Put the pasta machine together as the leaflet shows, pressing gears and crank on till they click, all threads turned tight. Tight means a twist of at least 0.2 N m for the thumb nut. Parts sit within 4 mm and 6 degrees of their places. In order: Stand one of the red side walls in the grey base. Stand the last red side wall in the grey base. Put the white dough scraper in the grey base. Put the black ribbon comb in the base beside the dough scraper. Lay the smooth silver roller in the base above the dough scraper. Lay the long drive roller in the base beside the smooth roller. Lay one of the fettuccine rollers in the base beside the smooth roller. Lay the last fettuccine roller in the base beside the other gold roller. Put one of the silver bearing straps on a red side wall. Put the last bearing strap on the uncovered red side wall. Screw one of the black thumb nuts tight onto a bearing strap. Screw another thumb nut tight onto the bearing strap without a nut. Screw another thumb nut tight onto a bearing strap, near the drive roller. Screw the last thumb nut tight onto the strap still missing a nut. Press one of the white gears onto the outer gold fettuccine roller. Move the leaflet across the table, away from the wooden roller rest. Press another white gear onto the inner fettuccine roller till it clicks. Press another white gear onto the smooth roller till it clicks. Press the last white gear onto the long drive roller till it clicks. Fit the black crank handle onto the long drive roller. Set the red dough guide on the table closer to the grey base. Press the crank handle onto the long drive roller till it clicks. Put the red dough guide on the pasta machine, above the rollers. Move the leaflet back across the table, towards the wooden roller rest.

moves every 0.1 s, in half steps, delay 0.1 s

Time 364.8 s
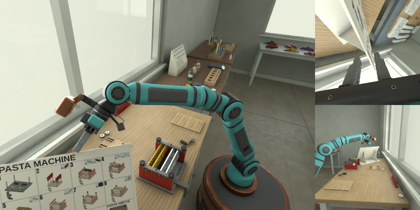C532 R438616361450567445526451417028

R517518621532478499500
R509542629538474498500
R502554632541470495504
R497562628541470495500
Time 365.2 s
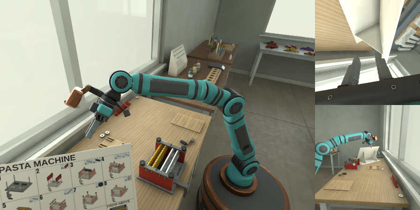C532 R441618380456576451536465413031

R493566625540468493500
R492568624538466492500
R492568624536466491503
R492570624536464490500
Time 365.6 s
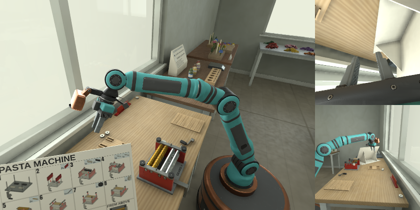C532 R440630403467587464552485416035

R492568624534464489500
R492566623533464487500
R492568623531464486504
R493570621531464486500
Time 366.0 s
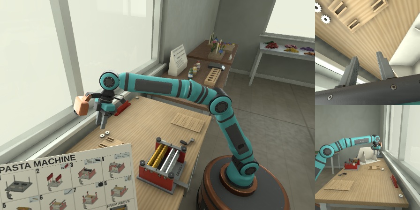C532 R438643425480595477569497428038

R493574619529464485500
R492580614527464485500
R493586606523466484500
R494590586518474487500
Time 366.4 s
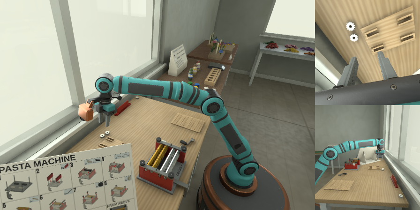C532 R436656446491599491583502445042

R496586563513482489503
R500570535508490494500
R501552517
R503528505
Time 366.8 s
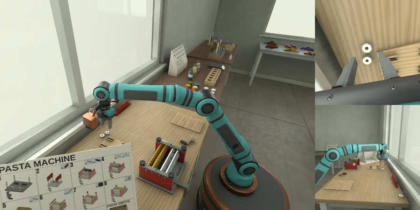C532 R434672458499600499590500457045

hold
R504500501500500500500
hold
R502496501
hold
